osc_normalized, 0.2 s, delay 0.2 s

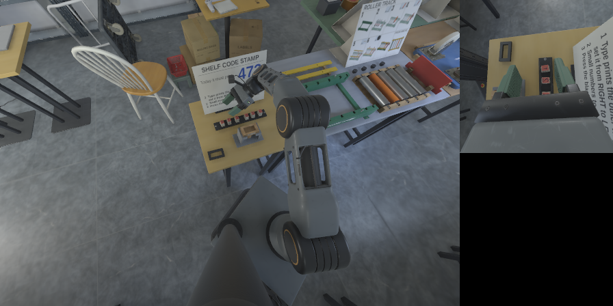R 341 490 949, -72 37 -59, 46 89 -2, 60. Base. Camera -16 202 1525, 29 23 -93, 62 -78 0

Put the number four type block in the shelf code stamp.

[-0.007, 0.012, -0.086, 0.000, 0.000, 0.000, -0.28, 0.000, 0.000, 0.000]
